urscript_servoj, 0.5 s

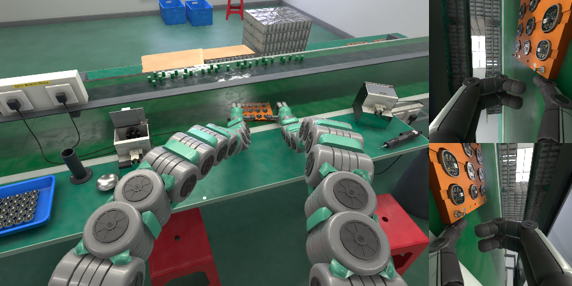R joints -2 26 7 16 -26 -15 12, 1020 -260 76, 98 11 -14, 14 3 99, 28, tips 0 -66 145, 12 -21 106, -12 -21 106. L joints -10 28 -10 12 48 -14 -33, 1005 -51 76, 99 2 -14, -14 1 -99, 27, tips 0 65 146, 12 21 107, -12 21 107. Camera 32 4 749, 72 4 -69, 5 -100 0
servoj([-0.0288, 0.4523, 0.1247, 0.2766, -0.4497, -0.2626, 0.2152]) # right
rq_move(198) # right
set_thumb([0.000, -0.066, 0.145]) # right
set_index([0.012, -0.021, 0.106]) # right
set_middle([-0.012, -0.021, 0.106]) # right
servoj([-0.1780, 0.4874, -0.1691, 0.2108, 0.8330, -0.2487, -0.5673]) # left
rq_move(200) # left
set_thumb([0.000, 0.065, 0.146]) # left
set_index([0.012, 0.021, 0.107]) # left
set_middle([-0.012, 0.021, 0.107]) # left

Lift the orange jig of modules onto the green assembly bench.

servoj([-0.0133, 0.4531, 0.1213, 0.2748, -0.4636, -0.2613, 0.2392]) # right
rq_move(197) # right
set_thumb([0.000, -0.067, 0.146]) # right
servoj([-0.1568, 0.4844, -0.1773, 0.2160, 0.8181, -0.2496, -0.5372]) # left
rq_move(197) # left
set_thumb([0.000, 0.067, 0.146]) # left
set_index([0.012, 0.021, 0.106]) # left
set_middle([-0.012, 0.021, 0.106]) # left
